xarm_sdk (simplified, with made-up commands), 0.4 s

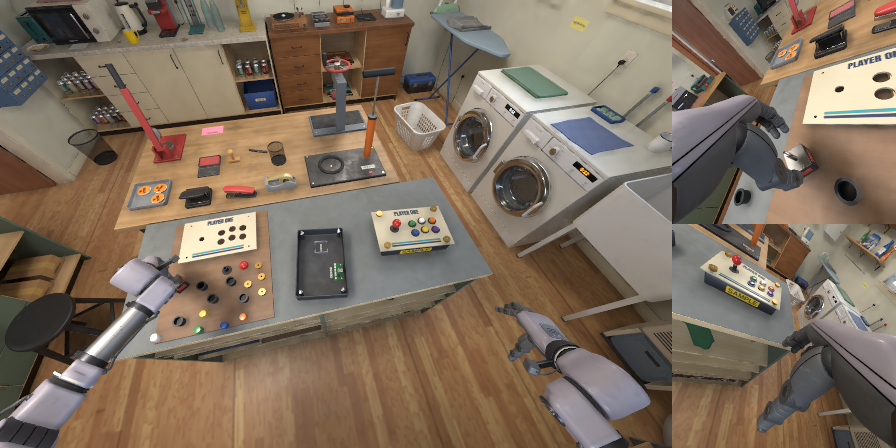R 399 -420 193, 0 0 -100, 100 0 0, 96, tips 15 -12 123, 26 105 124, 5 106 125, -16 106 122, -40 102 103. L 379 626 120, 0 -1 -100, -46 -89 0, 59, tips 15 -10 124, 24 -84 126, 5 -84 125, -11 -40 66, -27 -38 60. Base. Head 11 57. Camera 228 14 855, 53 11 -84, 20 -98 0
right.set_servo_cartesian([398.6, -419.8, 193.4, -180.0, -0.1, 90.0])
right.set_gripper_position(850)
right.move_thumb(15.0, -12.1, 123.1)
right.move_index(25.9, 105.4, 124.4)
right.move_middle(5.0, 106.3, 125.3)
right.move_ring(-16.1, 106.2, 121.7)
right.move_little(-39.7, 102.0, 103.2)
left.set_servo_cartesian([378.8, 625.9, 119.7, 179.8, -0.3, -27.3])
left.set_gripper_position(526)
left.move_thumb(14.9, -9.7, 124.5)
left.move_index(23.8, -83.7, 125.6)
left.move_middle(5.0, -84.3, 125.1)
left.move_ring(-11.3, -40.0, 66.2)
left.move_little(-27.0, -37.6, 60.0)
base.move(0.0, 0.0, 0.0)
head.move(11.4, 57.3)

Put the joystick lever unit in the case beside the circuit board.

right.set_servo_cartesian([398.4, -420.5, 193.7, -180.0, 0.0, 90.0])
left.set_servo_cartesian([371.1, 642.9, 120.3, 180.0, -0.2, -25.9])
left.move_thumb(14.9, -8.9, 124.4)
left.move_index(23.9, -83.9, 125.6)
left.move_middle(5.0, -84.8, 125.2)
left.move_ring(-11.3, -40.0, 66.1)
left.move_little(-27.0, -37.6, 60.3)
head.move(11.3, 57.3)
